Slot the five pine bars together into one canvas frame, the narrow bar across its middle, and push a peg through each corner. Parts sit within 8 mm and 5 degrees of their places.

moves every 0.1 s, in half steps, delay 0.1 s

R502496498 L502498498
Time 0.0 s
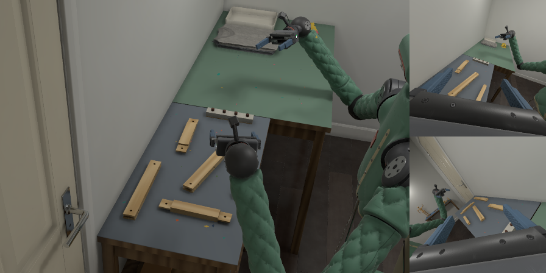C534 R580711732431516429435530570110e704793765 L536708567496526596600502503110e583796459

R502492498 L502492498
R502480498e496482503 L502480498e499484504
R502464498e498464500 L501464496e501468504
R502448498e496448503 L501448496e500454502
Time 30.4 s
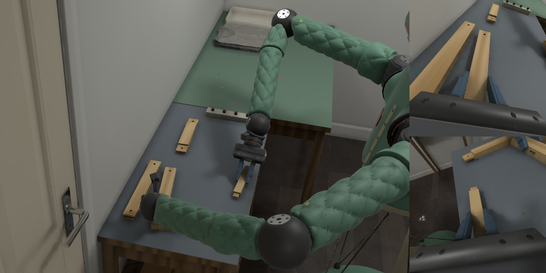C534 R553784606475565428406500533025e601691752 L486785576507559580600500491039e560696449

R502468500
R502442498500502500500
R490436489500512500500e502490500
R477450481500524500500e503550506
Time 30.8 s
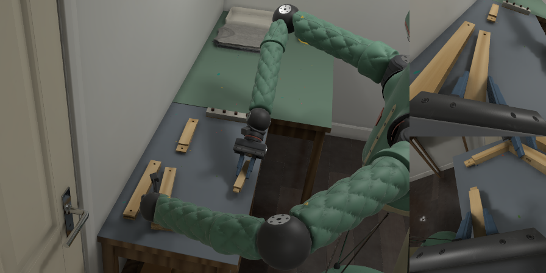C534 R551774604471565430407500538025e602686753 L486785576507559580600500491039e560696449

R466470475500534500500
R459484474500540502500e488610490
R459494472498540502500e480604477
R459496472498540502500e472588464
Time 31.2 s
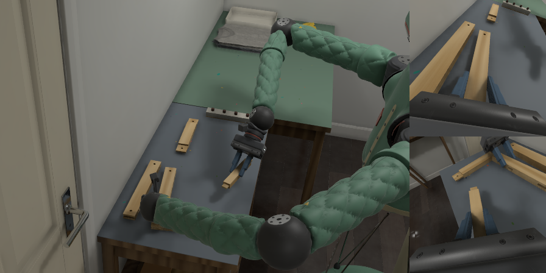C534 R544771599456565438418500558025e600705751 L486785576507559580600500491039e560696449

R459498472498542502500e466580455
R459498474500542502500e461564450
R461500474500542502500e458560442
R461498474500540500500e457554436
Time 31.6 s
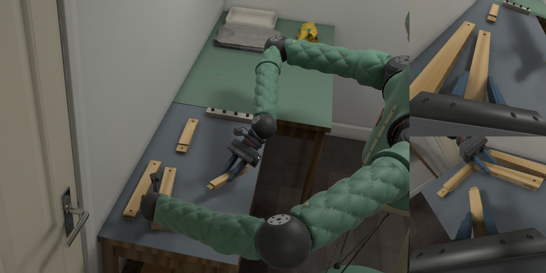C534 R534772593438564455441500581025e593719742 L486785576507559580600500491039e560696449

R462498476500540500500e457546434
R462498476500540502500e454536428
R466498475500540502500e453530424
R464496475500540500500
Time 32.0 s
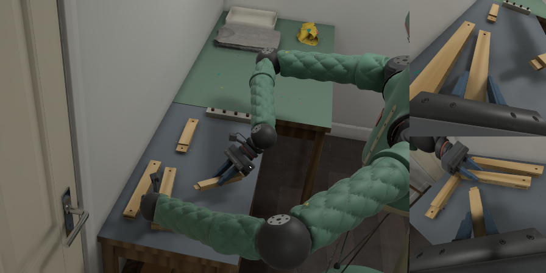C534 R527772589429564472463500593025e584727728 L486785576507559580600500491039e560696449

R466496475500540500500
R466498475500540502500
R466502475500540502500e462526415
R468506477500538500500e466522416
